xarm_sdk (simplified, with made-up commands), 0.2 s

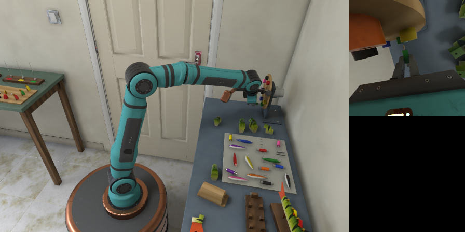R 705 463 106, 23 46 -86, 2 -89 -46, 13. Base. Camera 518 -733 875, -18 77 -61, 97 22 0
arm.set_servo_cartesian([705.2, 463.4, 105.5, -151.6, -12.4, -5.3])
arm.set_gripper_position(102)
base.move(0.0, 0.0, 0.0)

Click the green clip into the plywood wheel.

arm.set_servo_cartesian([713.2, 464.8, 105.8, -151.2, -12.6, -5.4])
arm.set_gripper_position(4)
base.move(-0.1, 0.0, 0.0)
